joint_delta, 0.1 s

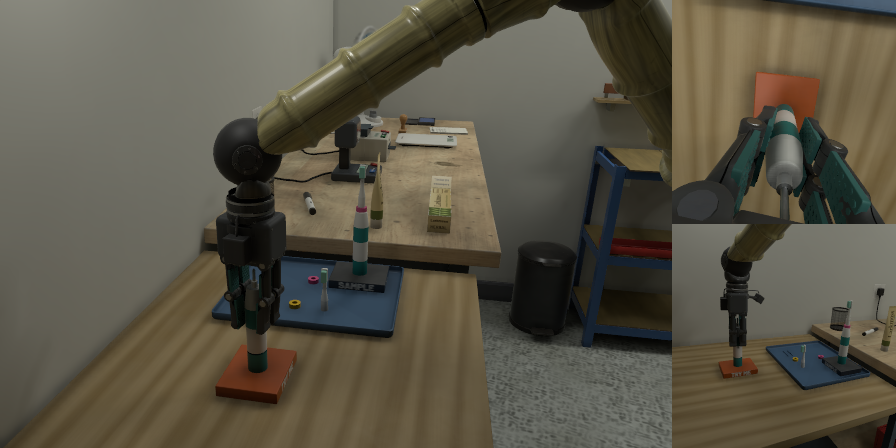R joints 140 -10 1 83 8 -57 118, 848 -109 110, 0 0 -100, -90 43 0, 26. Torso joints 505. Camera 793 611 514, -7 -93 -35, -100 8 1

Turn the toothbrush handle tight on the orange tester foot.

R500500500500500500499516
